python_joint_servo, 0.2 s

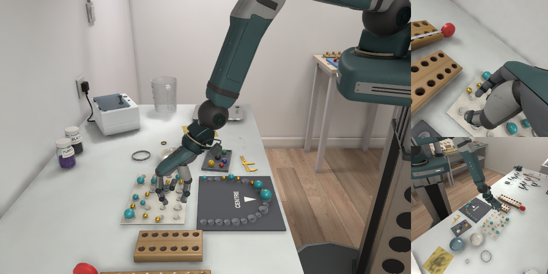R joints -42 66 92 -14 18, 496 432 59, -11 15 -98, 88 47 -3, 18, tips 15 24 124, 15 70 126, 6 43 74. Torso joints 769. Camera 172 1036 570, 33 -83 -44, -93 -36 -1
arm.servo_j([-0.740, 1.149, 1.599, -0.246, 0.318])
arm.gripper.move(0.018)
arm.move_thumb(0.015, 0.024, 0.124)
arm.move_index(0.015, 0.070, 0.126)
arm.move_middle(0.006, 0.043, 0.074)
torso.move(0.769)

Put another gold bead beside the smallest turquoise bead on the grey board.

arm.servo_j([-0.742, 1.209, 1.467, -0.184, 0.344])
arm.move_middle(0.006, 0.043, 0.075)
